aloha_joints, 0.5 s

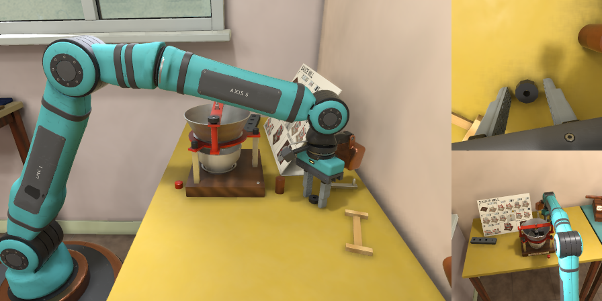R joints 61 24 82 0 74 -33, 461 -722 16, 0 0 -100, 47 88 0, 44. Base. Camera -187 -900 455, 74 51 -43, 56 -83 -2
[1.065, 0.415, 1.423, -0.002, 1.299, -0.571, 0.40, 0.000, 0.000, 0.000]

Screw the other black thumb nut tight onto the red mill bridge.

[1.065, 0.416, 1.422, -0.002, 1.301, -0.571, 0.34, 0.000, 0.000, 0.000]
